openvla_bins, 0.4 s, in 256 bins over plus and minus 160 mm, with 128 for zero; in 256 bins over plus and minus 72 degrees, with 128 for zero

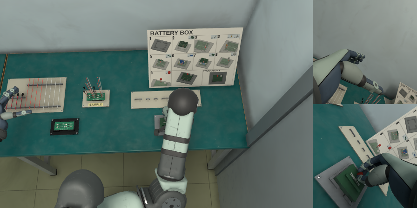R 48 66 1315, -1 40 92, -21 -90 39, 5, tips 12 29 104, 20 46 105, 5 48 105, -8 35 49. L -457 -11 976, 80 -51 33, 58 79 -20, 81, tips 13 10 103, 18 -89 104, 3 -89 105, -11 -90 102. Base. Camera 1279, 0 -40 -92

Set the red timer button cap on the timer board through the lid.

128 129 131 128 128 128 0 128 128 128 128 128 128 128 128 128 128 128 128 128 128 128 128 128 128 255 128 128 128 128 128 128 128 128 128 128 128 128 128 128 128
